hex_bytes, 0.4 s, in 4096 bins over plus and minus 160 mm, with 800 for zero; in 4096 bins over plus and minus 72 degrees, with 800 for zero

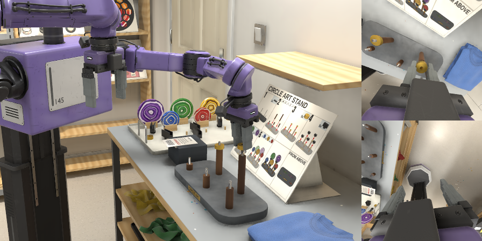R -188 307 1158, 0 100 0, -60 0 -80, 94. L 180 479 1294, 11 99 9, 60 0 -80, 29. Base. Camera 665, 0 30 95, 100 0 0

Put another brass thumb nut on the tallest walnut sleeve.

8008008008008008000007FD7FF820800800800C6F800800800
